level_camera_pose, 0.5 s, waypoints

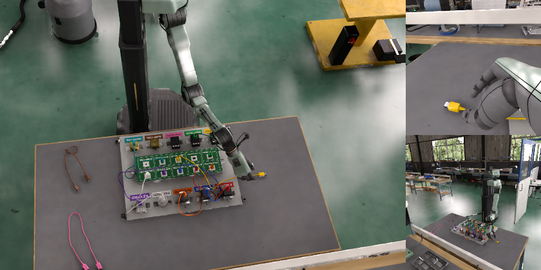R 404 1909 849, 60 79 7, 12 0 -99, 15, tips 19 32 148, 20 80 150, 8 52 89, -14 48 80. Base. Camera 2754, 7 87 48, 100 -8 0
R601977462560579507512500401015t500500500i500500500m500500500r500500500 B500500500

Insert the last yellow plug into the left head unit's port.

R611984464561579508513500401015
